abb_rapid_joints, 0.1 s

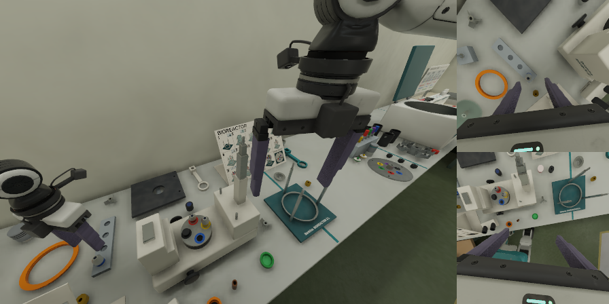R joints 132 43 -97 115 127 -97 72, 336 -162 1160, 0 0 -100, 0 -100 0, 128. L joints 102 68 -113 107 91 -77 21, 424 353 908, 0 -1 -100, -30 -95 1, 65. Torso joints 387. Base. Head -9 35. Camera 157 -14 1373, 81 -13 -58, -16 -99 0
T_ROB_R: MoveAbsJ [131.6,43.3,-96.6,115.0,126.7,-97.3,72.3], vmax, fine, tool0;
T_ROB_R: g_MoveTo 128.0;
T_ROB_L: MoveAbsJ [101.9,67.9,-112.7,107.3,91.2,-77.4,20.9], vmax, fine, tool0;
T_ROB_L: g_MoveTo 64.8;
Set_torso [387.1];
Set_base [0.0,0.0,0.0];
Set_head [-9.1,35.3];

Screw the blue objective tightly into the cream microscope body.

T_ROB_L: MoveAbsJ [97.9,68.8,-113.9,105.3,88.3,-73.5,26.2], vmax, fine, tool0;
